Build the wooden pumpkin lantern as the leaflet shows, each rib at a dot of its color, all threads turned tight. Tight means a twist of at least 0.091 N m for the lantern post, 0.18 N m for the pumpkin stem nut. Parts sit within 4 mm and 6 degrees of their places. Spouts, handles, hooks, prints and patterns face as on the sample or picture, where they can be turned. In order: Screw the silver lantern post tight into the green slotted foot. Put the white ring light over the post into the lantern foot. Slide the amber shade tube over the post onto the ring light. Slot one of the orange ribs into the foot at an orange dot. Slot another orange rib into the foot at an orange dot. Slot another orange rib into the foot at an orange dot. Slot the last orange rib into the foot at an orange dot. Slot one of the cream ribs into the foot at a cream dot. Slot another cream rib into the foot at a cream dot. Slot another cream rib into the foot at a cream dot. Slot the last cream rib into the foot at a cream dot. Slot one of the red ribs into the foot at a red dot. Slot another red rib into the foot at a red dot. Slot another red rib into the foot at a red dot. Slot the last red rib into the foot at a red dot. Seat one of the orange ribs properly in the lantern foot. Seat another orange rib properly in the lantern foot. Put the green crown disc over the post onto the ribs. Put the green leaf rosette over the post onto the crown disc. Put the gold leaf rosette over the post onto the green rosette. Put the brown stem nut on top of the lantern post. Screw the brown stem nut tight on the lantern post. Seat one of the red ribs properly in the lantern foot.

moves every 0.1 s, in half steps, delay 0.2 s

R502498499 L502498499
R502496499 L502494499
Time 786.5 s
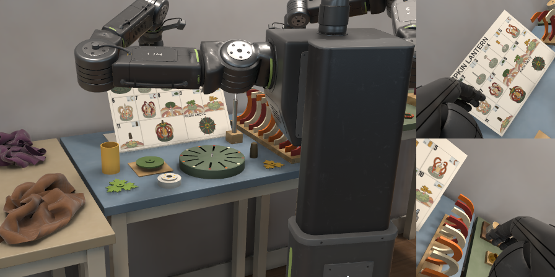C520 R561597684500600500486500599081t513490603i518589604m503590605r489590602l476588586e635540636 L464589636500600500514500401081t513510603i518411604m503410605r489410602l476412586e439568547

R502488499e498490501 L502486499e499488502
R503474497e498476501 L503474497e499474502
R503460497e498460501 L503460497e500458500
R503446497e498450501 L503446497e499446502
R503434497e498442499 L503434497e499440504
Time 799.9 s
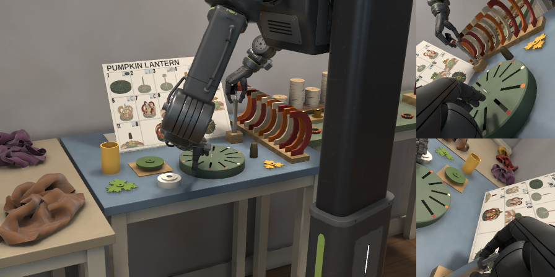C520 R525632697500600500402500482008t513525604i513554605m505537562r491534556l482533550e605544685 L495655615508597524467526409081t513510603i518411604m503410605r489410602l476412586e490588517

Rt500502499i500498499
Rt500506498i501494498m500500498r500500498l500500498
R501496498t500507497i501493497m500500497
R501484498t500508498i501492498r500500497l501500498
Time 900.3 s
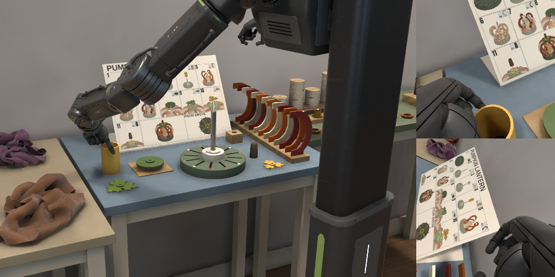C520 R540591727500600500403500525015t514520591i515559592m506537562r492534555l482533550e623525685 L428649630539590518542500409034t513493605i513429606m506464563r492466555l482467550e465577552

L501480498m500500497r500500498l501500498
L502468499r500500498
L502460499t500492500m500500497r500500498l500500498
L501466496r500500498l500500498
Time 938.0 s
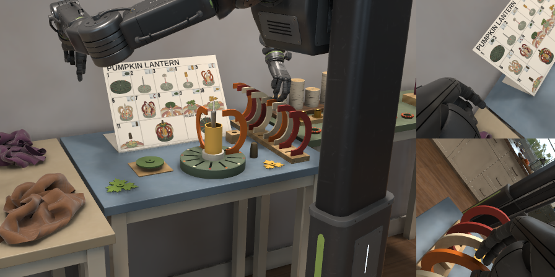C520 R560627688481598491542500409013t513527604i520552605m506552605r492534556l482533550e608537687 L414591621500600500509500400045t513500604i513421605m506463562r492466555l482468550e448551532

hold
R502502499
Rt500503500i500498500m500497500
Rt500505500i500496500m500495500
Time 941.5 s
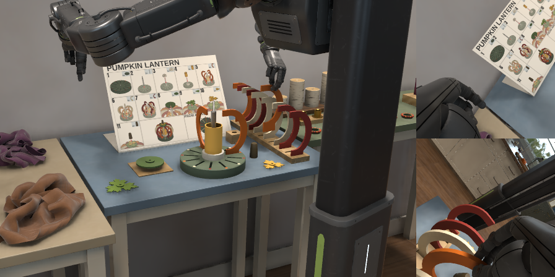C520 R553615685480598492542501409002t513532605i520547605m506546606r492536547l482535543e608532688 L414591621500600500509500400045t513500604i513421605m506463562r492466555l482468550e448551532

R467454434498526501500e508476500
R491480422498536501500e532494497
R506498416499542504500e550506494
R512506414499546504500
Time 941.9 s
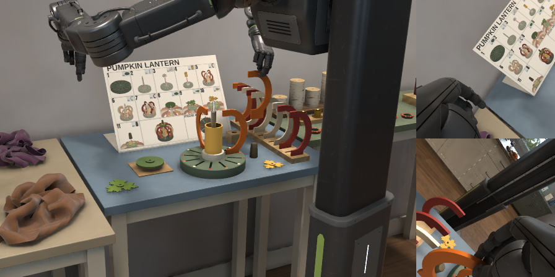C520 R543603677480598494536501407002t513532605i520547605m506546606r492536547l482535543e605524689 L413591621500600500509500400045t513500604i513421605m506463562r492466555l482468550e448551531

R510510414499548504500
R506512414499550504500
R500512415499550504500
R495514415499550504500
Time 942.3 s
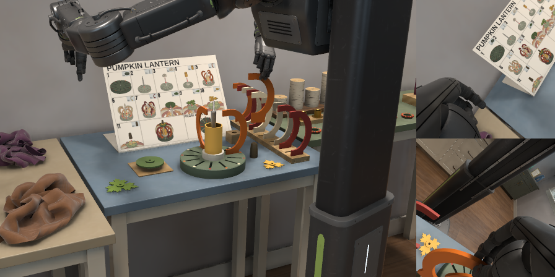C520 R544603665478597499514502401002t513532605i520547605m506546606r492536547l482535543e613524688 L414591621500600500509500400045t513500604i513421605m506463562r492466555l482468550e448551531

R491512416499550504500
R488512419499550504500e502512499
R484512420499550504500e494520500
R479512421498550506500e487530501
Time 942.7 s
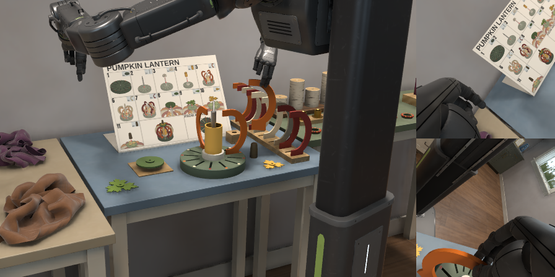C520 R543605652477597506487502401002t513532605i520547605m506546606r492536547l482535543e617525687 L414591621500600500509500400045t513500604i513421605m506463562r492466555l482468550e448551532

R475510420498550506500e486548498
R469510420498550506500e483572493
R464510423500550506500
R459510428501550504500
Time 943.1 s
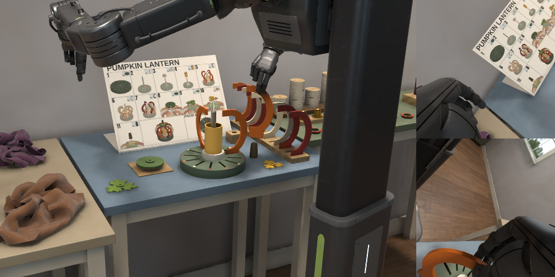C520 R540607640478597512461503408002t513532605i520547605m506546606r492536547l482535543e615529687 L414591621500600500509500400045t513500604i513421605m506463562r492466555l482468550e448551532

R454510430503552505500
R448510435503552505500
R444510436503554505500
R439510439503554505500
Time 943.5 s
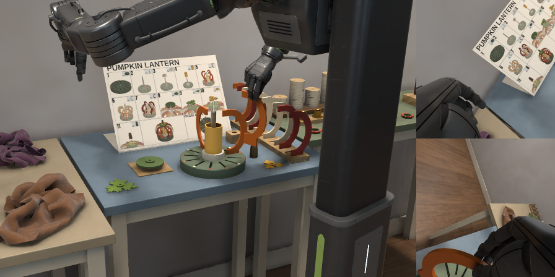C520 R534609629481596518439502421002t513532605i520547605m506546606r492536547l482535543e611544685 L414591621500600500509500400045t513500604i513421605m506463562r492466555l482468550e448551532

R436512442503552505500
R439514453503548505500
R442518471503540503500
R450528506501528502500e460534474
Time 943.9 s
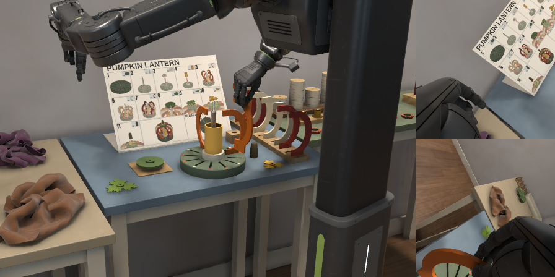C520 R525611619485596524419502441002t513532605i520547605m506546606r492536547l482535543e600561678 L413591621500600500509500400045t513500604i513421605m506463562r492466555l482468550e448551532

R455538539e483506495
R470546547500508500500e499496504
R481546543e506498502
R491534524e504500499
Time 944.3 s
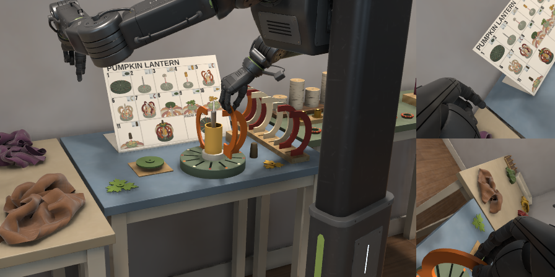C520 R516615618488595527410501456002t513532605i520547605m506546606r492536547l482535543e593569673 L413591621500600500509500400045t513500604i513421605m506463562r492466555l482468550e448551532

Re502500499
hold
hold
hold
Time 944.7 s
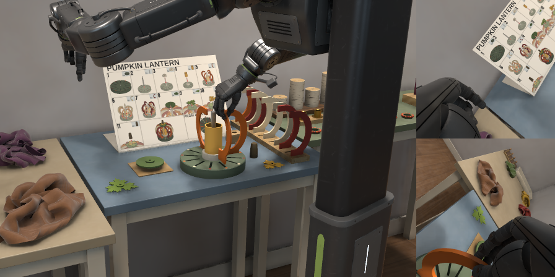C520 R513621623489596527410501457002t513532605i520547605m506546606r492536547l482535543e593569673 L413591621500600500509500400045t513500604i513421605m506463562r492466555l482468550e448551532

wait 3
R504498499
hold
hold
R506500502
R506504502
R506506502
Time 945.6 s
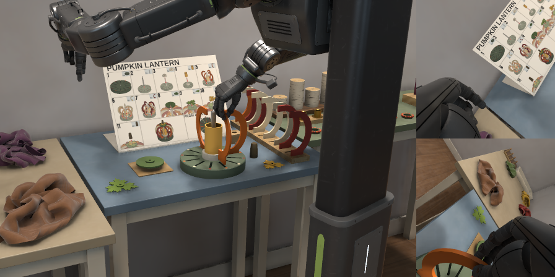C520 R513621623489595527410501457002t513532605i520547605m506546606r492536547l482535543e594569673 L413591621500600500509500400045t513500604i513421605m506463562r492466555l482468550e448551532

R504508501
R504508499
R503508497
R504508495
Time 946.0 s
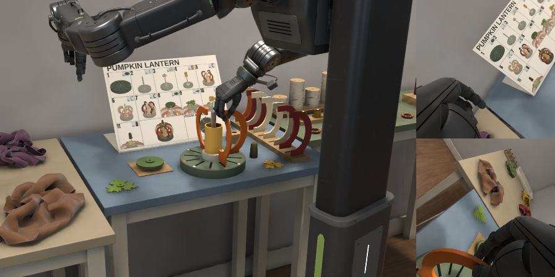C520 R514622624488596527410501457002t513532605i520547605m506546606r492536547l482535543e594569673 L413591621500600500509500400045t513500604i513421605m506463562r492466555l482468550e448551532

R506508493
R505510497t501511496i499494498m499492496
R504510501
R502510507
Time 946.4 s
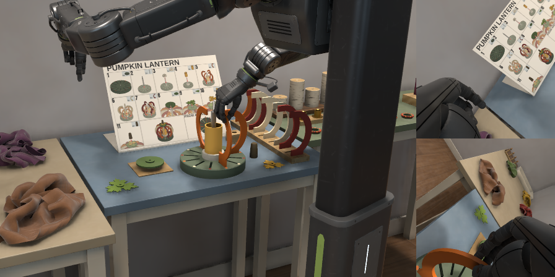C520 R514623623489596527410501457002t513532605i520547605m506546606r492536547l482535543e594570672 L413591621500600500509500400045t513500604i513421605m506463562r492466555l482468550e448551532

R502510509
R501510511
R503510511
R502510513
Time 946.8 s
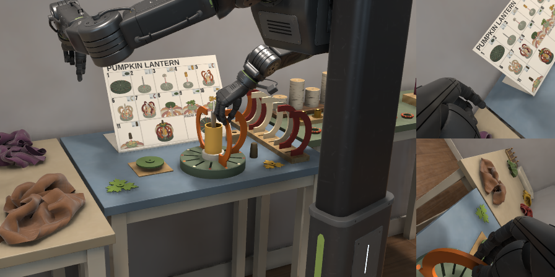C520 R514625624488595527410501457002t513532605i520546605m506546606r492536547l482535543e595570672 L413591621500600500509500400045t513500604i513421605m506463562r492466555l482468550e448551532

hold
R502504507
hold
hold
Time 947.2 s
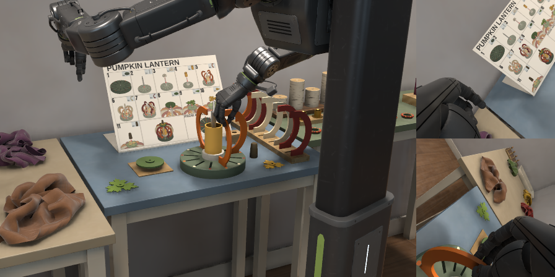C520 R514627625489596527410501457002t513532605i520546605m506546606r492536547l482535543e596570672 L413591621500600500509500400045t513500604i513421605m506463562r492466555l482468550e448551532

hold
Rt501509497i499496498m499495497
Rt500503499i500499499m500498499
Rt500499500i500501500m500501500
Rt500499500i500501500m500501500
Rt500498500i500502500m500502500
Rt500498500i500503500m500503500
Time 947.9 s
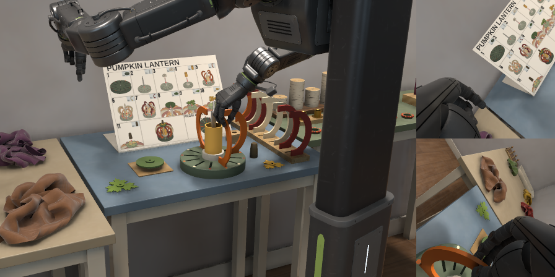C520 R514627626489595527410501457004t513530605i520547605m506547606r492536547l482535543e596570672 L413591621500600500509500400045t513500604i513421605m506463562r492466555l482468550e448551532

Rt500495500i500506501m500507500r500500501l500500501
Rr500499504
Ri500503500r500499503l501498504
Rr500499505l501497504
Rm499500500r500499504l501498505
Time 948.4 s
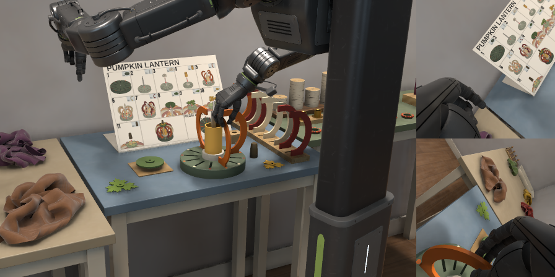C520 R514627626489595527410501457014t513526605i520552606m506553606r492535548l481535543e596570672 L413591621500600500509500400045t513500604i513421605m506463562r492466555l482468550e448551532

Rr500499504
Rr500500502l500500502
Rr500500502l500500501
Rr500500501l500500501
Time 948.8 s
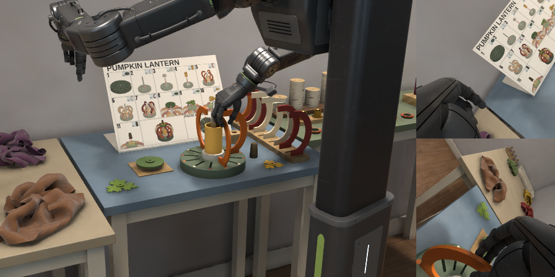C520 R514627626489595527410501457016t513525605i520553605m505554606r492534554l482532548e596570672 L413591621500600500509500400045t513500604i513421605m506463562r492466555l482468550e448551532

hold
R502494499
R502474501
R503454505502502501500t500502499m500499499
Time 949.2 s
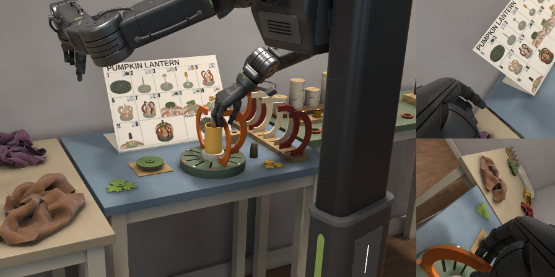C520 R514627626489595527410501457016t513525605i520553605m505554606r492534555l482532550e596570672 L413591621500600500509500400045t513500604i513421605m506463562r492466555l482468550e448551532

R507450525502510501500i500499500m500498499
R513460549502520501500t500501500
R516476580500532500500m500499500e536474519
R522488602502542501500e547474518
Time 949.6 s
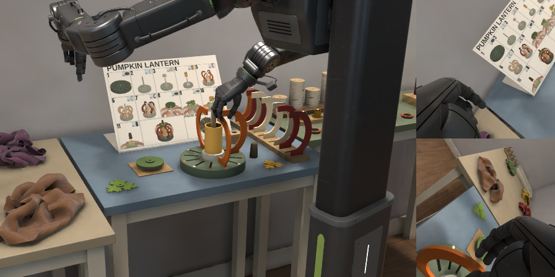C520 R514623626488595528409501458015t513526604i520553605m505553605r492534555l482532550e596568673 L413591621500600500509500400045t513500604i513421605m506463562r492466555l482468550e448551532

R524494617502548501500
R525498624502550501500
R524498626502550501500
R526498626504550501500
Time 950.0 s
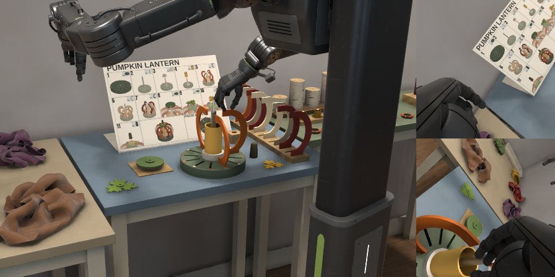C520 R516619641494595530403502477014t513526605i520552605m505552605r492534555l482532550e602564676 L413591621500600500509500400045t513500604i513421605m506463562r492466555l482468550e448551532

R525498628504550501500
R525498628504552501500
R525500628502552499500e518480509
R526498626502552499500
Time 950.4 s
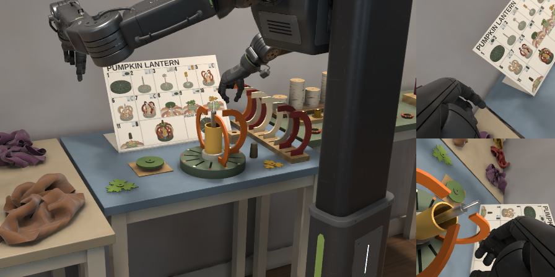C520 R520619658502595531400501501014t513526605i520552605m505552605r492534555l482532550e610561677 L413591621500600500509500400045t513500604i513421605m506463562r492466555l482468550e448551532

R526498626502550499500
R523498628504550501500
R523498628504550501500
R525498628504552501500
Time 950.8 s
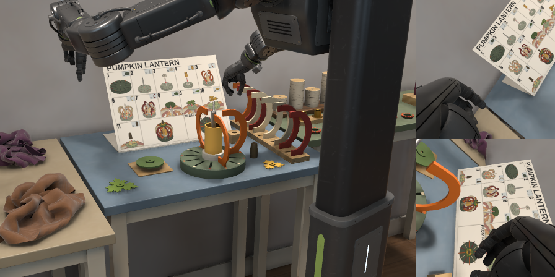C520 R523619678511595530404502528014t513526605i520552605m505552605r492534555l482532550e612558678 L414591621500600500509500400045t513500604i513421605m506463562r492466555l482468550e448551532

R525498628504552501500
R526498626502550501500e477492508
R526498626502550499500e468492509
R524498626502550499500
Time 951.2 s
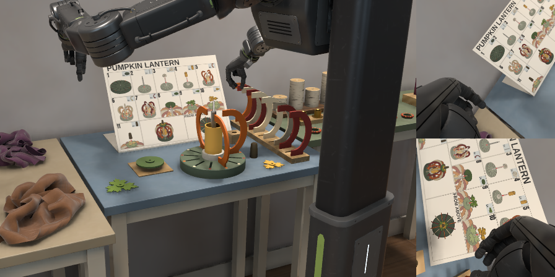C520 R527619701519594527417501556014t513526605i520552605m505552605r492534555l482532550e612557679 L414591621500600500509500400045t513500604i513421605m506463562r492466555l482468550e448551532

R523498628504550499500
R524498626504550501500
R522498617504546501500
R520500602504542501500
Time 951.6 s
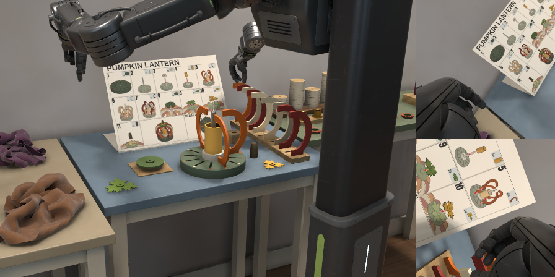C520 R531619721527594521435501576014t513526605i520552605m505552605r492534555l482532550e607556680 L414591621500600500509500400045t513500604i513421605m506463562r492466555l482468550e448551532

R516512573502530501500
R510524545502518501500
R505524520
hold
